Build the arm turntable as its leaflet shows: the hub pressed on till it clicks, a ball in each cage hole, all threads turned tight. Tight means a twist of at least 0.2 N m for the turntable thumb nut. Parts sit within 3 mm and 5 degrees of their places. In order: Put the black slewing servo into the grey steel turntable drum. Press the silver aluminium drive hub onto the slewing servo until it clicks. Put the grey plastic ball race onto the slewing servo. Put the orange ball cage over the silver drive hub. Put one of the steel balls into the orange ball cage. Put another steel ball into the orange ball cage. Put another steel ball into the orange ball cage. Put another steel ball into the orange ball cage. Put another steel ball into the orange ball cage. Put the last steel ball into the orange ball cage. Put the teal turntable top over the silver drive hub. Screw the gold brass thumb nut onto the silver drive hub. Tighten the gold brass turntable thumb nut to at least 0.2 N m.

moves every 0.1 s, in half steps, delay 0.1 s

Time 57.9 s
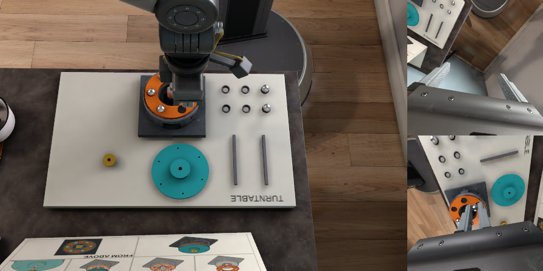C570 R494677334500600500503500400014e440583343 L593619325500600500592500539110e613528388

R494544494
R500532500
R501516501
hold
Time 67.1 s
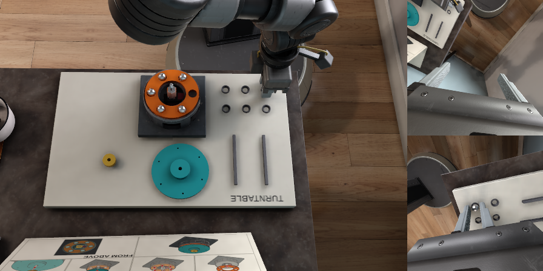C570 R536699353500600500504500400015e488600332 L593620325500600500592500539110e613528388

hold
hold
R500496500
R497482500
R489466497
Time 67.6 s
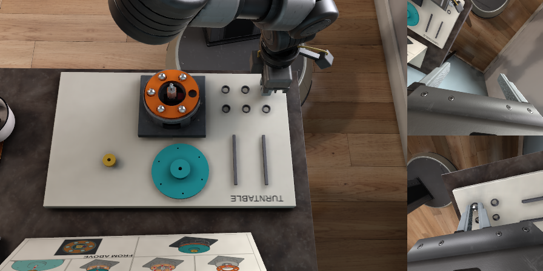C570 R536698353500600500504500400014e487599332 L593620325500600500592500539110e613528388

R463456490
R436454480
R417456474
R410458472
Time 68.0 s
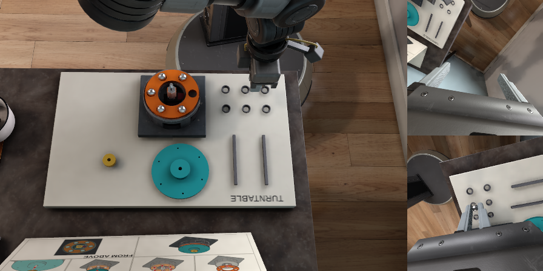C570 R525688350500600499504499400014e474592332 L593620325500600500592500539110e613528388

R407458472
R410458472
R415460474
R422468478
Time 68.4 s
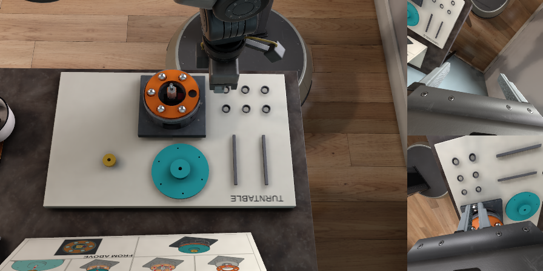C570 R506680344501600499504499400014e452585337 L593620325500600500592500539110e613528388

R446496484
R470524491e480512509
R490534496
R499526499
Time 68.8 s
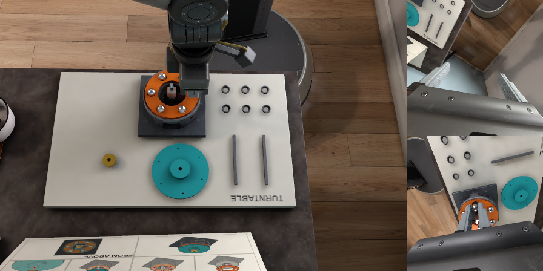C570 R498682342500600500504500400014e444586340 L593620325500600500592500539110e613529388

R501514501
hold
R500500500
hold
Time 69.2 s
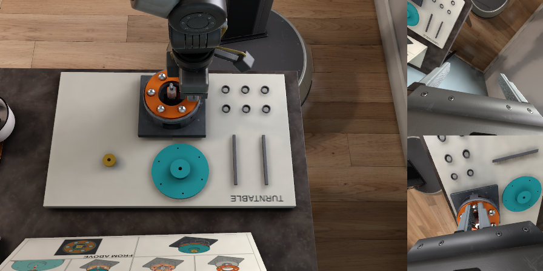C570 R498684342500600500504500400014e444587340 L593620325500600500592500539110e613529388

hold
R500500500500502500510
hold
hold
hold
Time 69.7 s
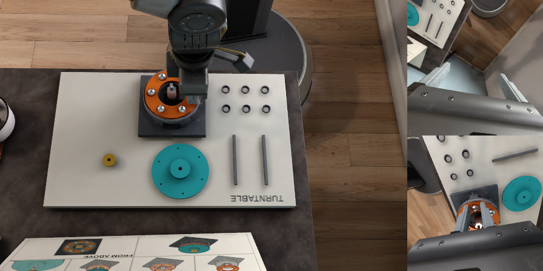C570 R498684342500600500503500400024e444587340 L593620325500600500592500539110e613529388

R501488499
R501470496
R497462475500500500534
R490468441
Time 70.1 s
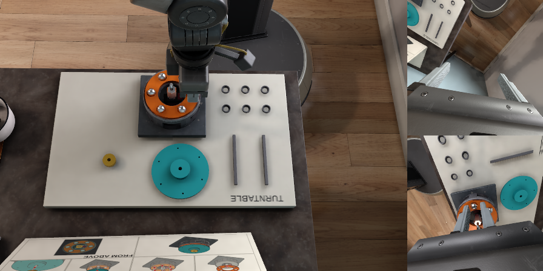C570 R498679340500600500503500400038e443584341 L593620325500600500592500539110e613529388

R487484410
R485502394
R486518396e521506490
R488528406
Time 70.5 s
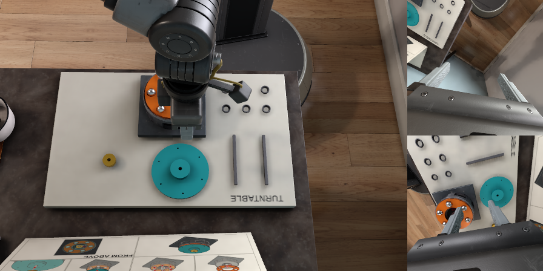C570 R495679320500600500503500400058e444584340 L593620325500600500592500539110e613529388

R491538425
R492550448
R495554470
R495550487
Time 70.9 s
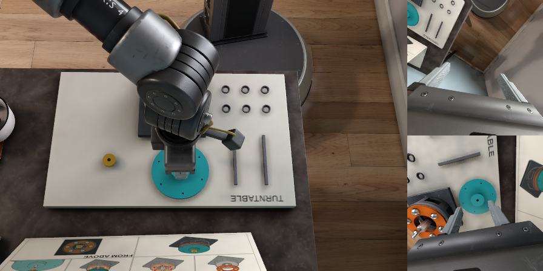C570 R493688308500600500503500400058e449589338 L593620325500600500592500539110e613528388

R500534497
R500516500
hold
hold
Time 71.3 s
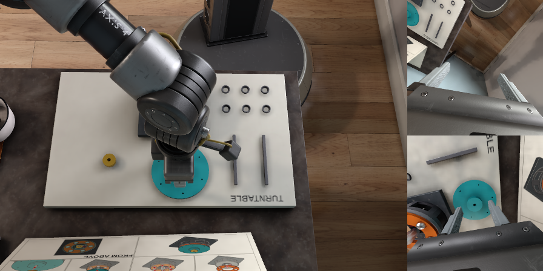C570 R493693307500600500503500400058e450592338 L593620325500600500592500539110e613528388

R500512503
R500522503
R500528503
R500522500
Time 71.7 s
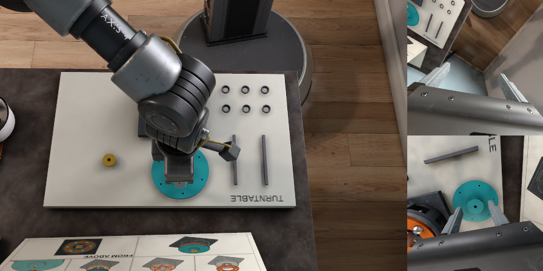C570 R493696308500600500503500400058e450595337 L593620325500600500592500539110e613528388

R500514500
hold
hold
R501500501500498500460
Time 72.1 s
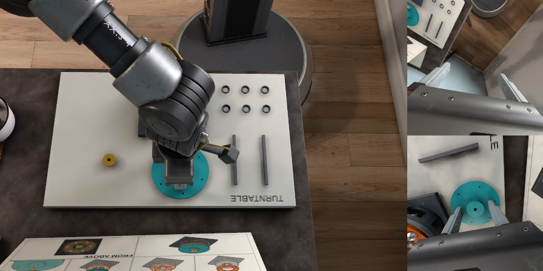C570 R493698308500600500503500400058e451596337 L593620325500600500592500539110e613528388

R500500500500498500460
R500500500500500500460
R500498500500500500460
R500496500
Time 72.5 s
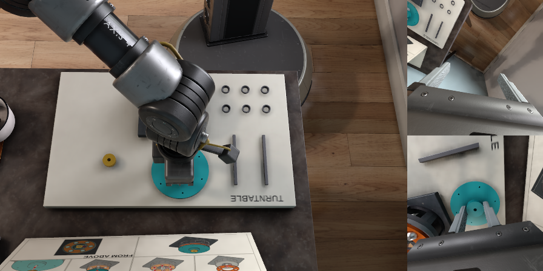C570 R493698308500600500504500400037e451596337 L593620325500600500592500539110e613528388

R500480500
R501458501
R502428504
R499406513499496501500
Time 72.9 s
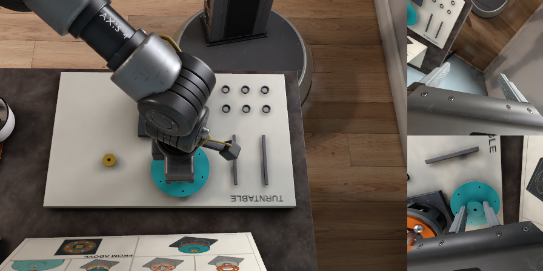C570 R493693308500600500504500400037e450594338 L593620325500600500592500539110e613528388

R495404534501488501500
R491412558501482501500e468438522
R486432581501474501500
R484452598501468501500
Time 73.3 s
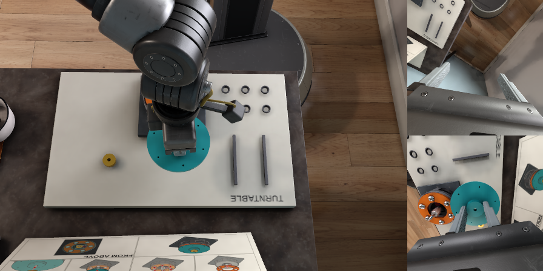C570 R492672318500600499517499401037e441579343 L593620325500600500592500539110e613529388

R484468604503466500500
R484482598503466500500
R489502578503472500500
R493518554501482501500
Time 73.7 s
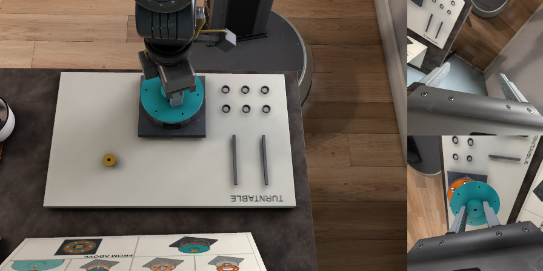C570 R489668338500600499539499408037e434577347 L593619325500600500592500539110e613529388

R495532531501490501500e497512497
R498534514
R500522506
R500508503
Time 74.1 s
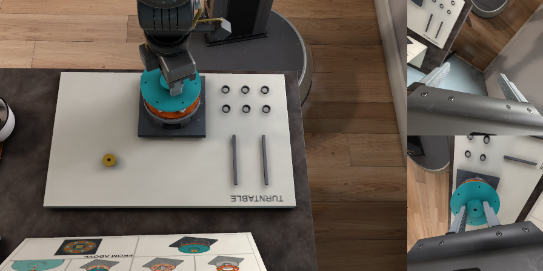C570 R488674342499600500543500410037e434579346 L593620325500600500592500539110e613529388

hold
hold
hold
R501504499500498500500
R501508499
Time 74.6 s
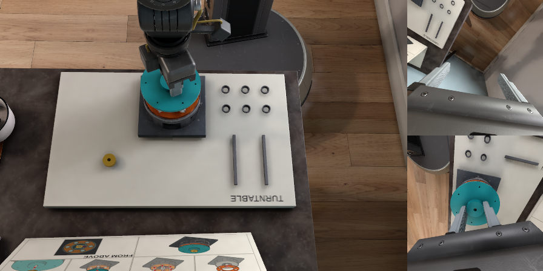C570 R488674342499600500543500410037e434580346 L593620325500600500592500539110e613529388

R500512500500498500500
R500516500
R500516500
R501514501
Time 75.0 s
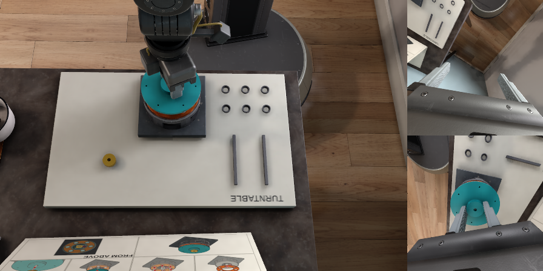C570 R488677342499600500544500410037e434582346 L593620325500600500592500539110e613529388

hold
R500502500
hold
hold
R499504501
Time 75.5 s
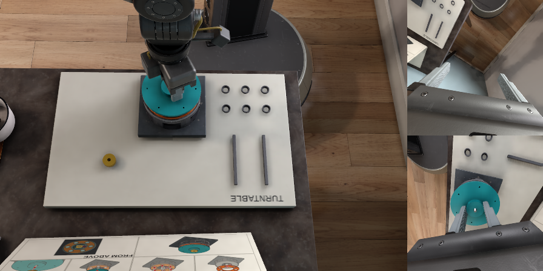C570 R488679342499600500544500410037e435583346 L593620325500600500592500539110e613529388

R500508500
R501506501
R501502501500500500513
hold
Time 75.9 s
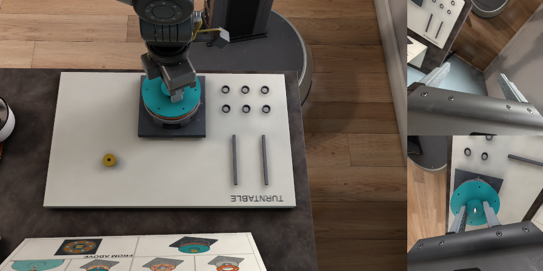C570 R488680342499600500544500410037e435584345 L593620325500600500592500539110e613529388

hold
hold
hold
hold
hold
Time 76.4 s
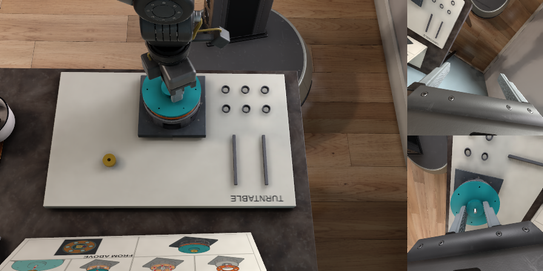C570 R488680342499600500544500410039e435584345 L593620325500600500592500539110e613529388

hold
R500496500
R500480500
R497464497
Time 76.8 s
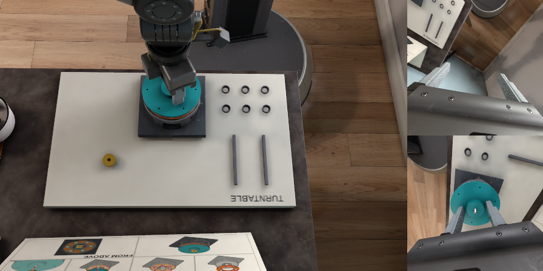C570 R488680342499600500544500410050e435584345 L593620325500600500592500539110e613529388

R483456483
R465460464500500500495
R448490445
R438526435
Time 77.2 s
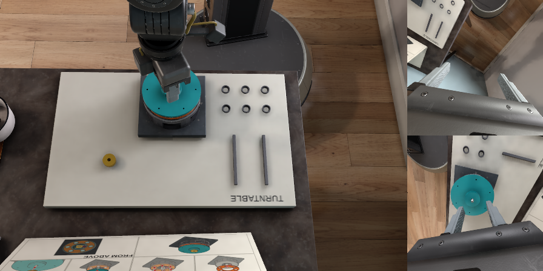C570 R483671337499600499544500410046e428579350 L593620325500600500592500539110e613529388

R433546431e472524515
R432548429500500500500
R432546429
R435548435
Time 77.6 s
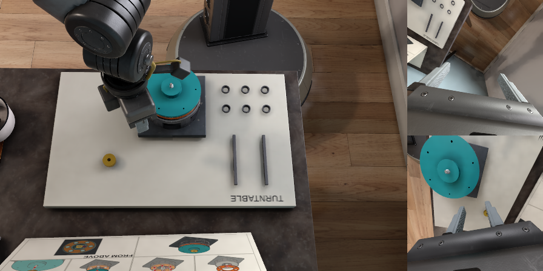C570 R471679324500600500544500410045e425583352 L593620325500600500592500539110e613528388

R446548443
R458548457
R477544475
R491538489
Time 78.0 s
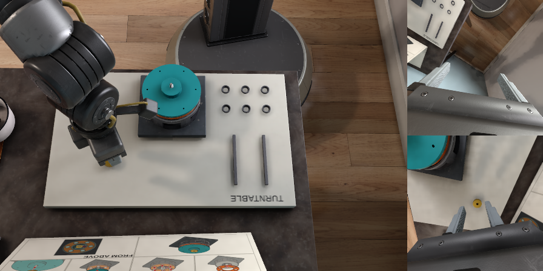C570 R459690312500600500544500410045e425590351 L593620325500600500592500539110e613528388

R500522497
R500508500
hold
hold
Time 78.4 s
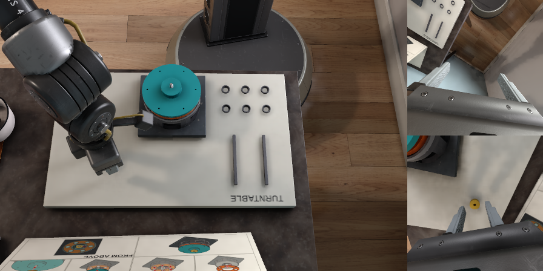C570 R459694311500600500544500410045e425592351 L593620325500600500592500539110e613528388

R499510501
R500522503
R500528503
R500524500
R500514500
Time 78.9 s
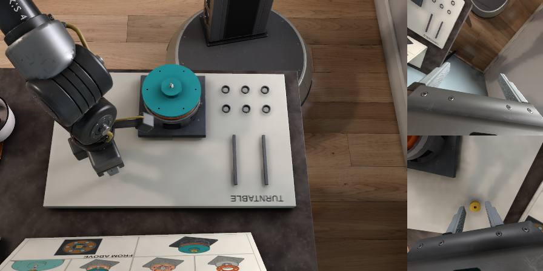C570 R458698311500600500544500410045e426595350 L593620325500600500592500539110e613528388

hold
hold
R500498500499500499460
R500500500499500499460
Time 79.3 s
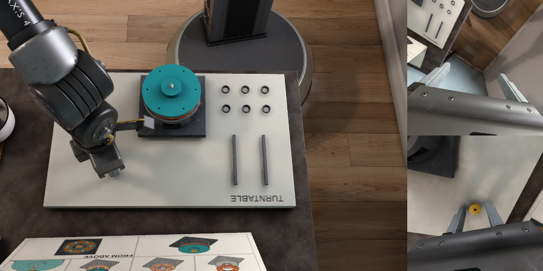C570 R458699311500600500544500410045e426595350 L593620325500600500592500539110e613528388

R500500500500500500460
hold
hold
hold
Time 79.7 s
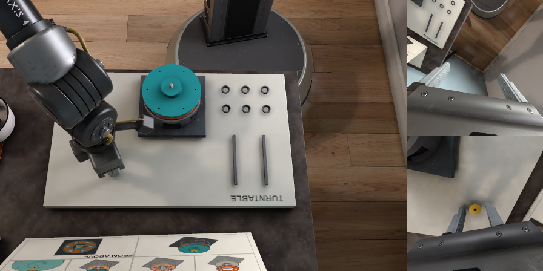C570 R458699311500600500544500410045e426595350 L593620325500600500592500539110e613528388

hold
R500500500500500500465
hold
hold
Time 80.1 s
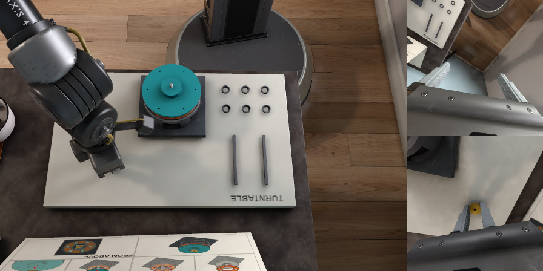C570 R458699311500600500544500410024e426595350 L593620325500600500592500539110e613528388

R500496500
R501480501
R503458503500498500500
R513432512500492500500e488456510
R523416525500482500500e488446513
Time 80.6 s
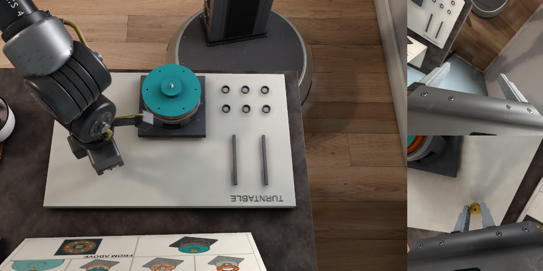C570 R459691312500600499546499411024e424590352 L593620325500600500592500539110e613528388

R533422537501472501500
R542440546501466501500
R548460548501462501500
R549470550501462499500
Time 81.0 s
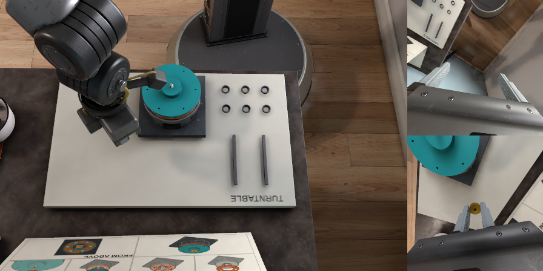C570 R468678321500600499565500424024e423582353 L593620325500600500592500539110e613529388

R549476550501462499500
R549476553500460500500
R549476553501460501500
R549476550501462501500
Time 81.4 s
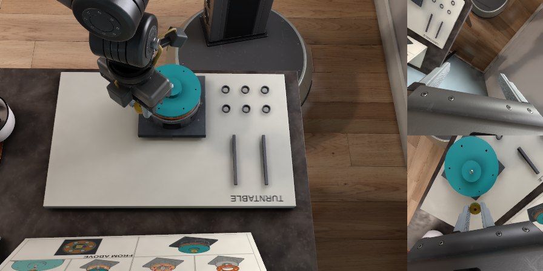C570 R477674330500600499582499443024e425580352 L593620325500600500592500539110e613529388

R549480550503462500500
R548484548501464499500e536478482
R535500536500474500500e531490482
R520516522500484500500
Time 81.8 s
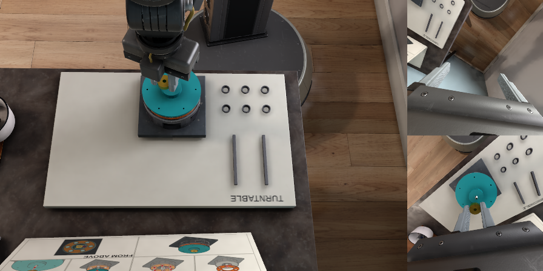C570 R487670341500600499595500467024e433575348 L593620325500600500592500539110e613528388

R507518510
hold
hold
hold
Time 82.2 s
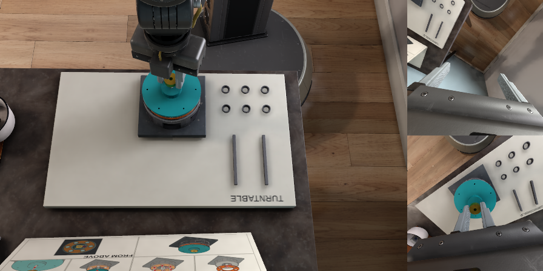C570 R488673342500600500595500470024e434577347 L593620325500600500592500539110e613528388

hold
R500502500
R499508499
R499512499
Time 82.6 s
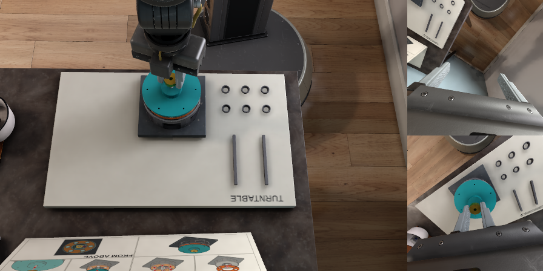C570 R488673342500600500595500470024e434578347 L593620325500600500592500539110e613528388

R500510500
R501510501
R501510501
R500506500
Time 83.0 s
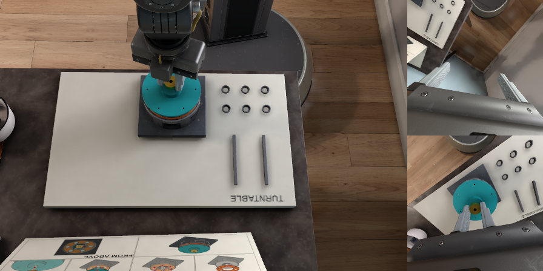C570 R488675342500600500595500470024e434579346 L593620325500600500592500539110e613528388

hold
hold
R500504500500544500500
R500504500500590500500
R500504500500612500500e501500499
